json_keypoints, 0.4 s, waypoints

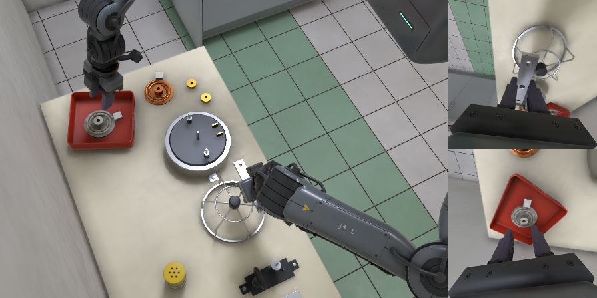R 631 -270 118, 25 0 -97, -34 94 -9, 38. L 381 113 144, 0 -34 -94, 100 2 0, 24. Base. Camera 642 432 1219, -20 -37 -91, -91 41 4
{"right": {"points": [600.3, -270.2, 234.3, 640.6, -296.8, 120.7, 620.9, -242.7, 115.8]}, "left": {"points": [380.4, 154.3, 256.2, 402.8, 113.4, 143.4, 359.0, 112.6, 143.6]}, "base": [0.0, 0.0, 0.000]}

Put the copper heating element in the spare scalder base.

{"right": {"points": [496.1, -292.3, 237.6, 530.7, -310.9, 120.6, 487.7, -272.6, 116.0]}, "left": {"points": [379.6, 154.6, 255.9, 390.1, 113.6, 143.1, 370.1, 113.2, 143.2]}, "base": [0.0, 0.1, 0.000]}
